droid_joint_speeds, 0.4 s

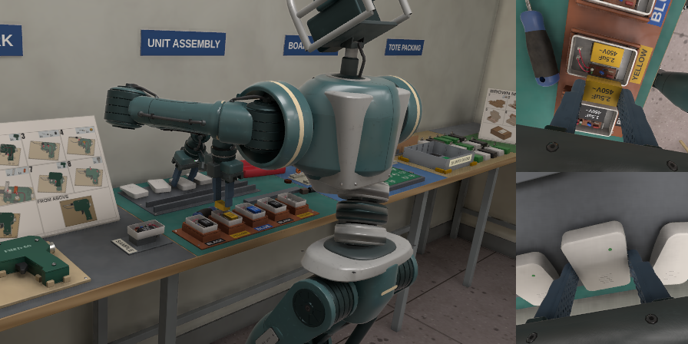R joints 80 -2 -109 40 -101 54 -130, 660 -26 25, 39 0 -92, -1 100 0, 54. L joints 90 35 -106 126 -100 73 2, 326 83 93, 1 -8 -100, -100 0 -1, 37. Torso joints 380. Base. Camera -705 987 618, 67 -67 -30, -68 -73 9

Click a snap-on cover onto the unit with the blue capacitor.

[0.02, 0.01, 0.01, 0.03, 0.01, 0.02, 0.01, 0.59, -0.01, -0.05, 0.01, -0.03, 0.00, 0.00, 0.02, 0.71, 0.000, 0.000, 0.000, 0.000]
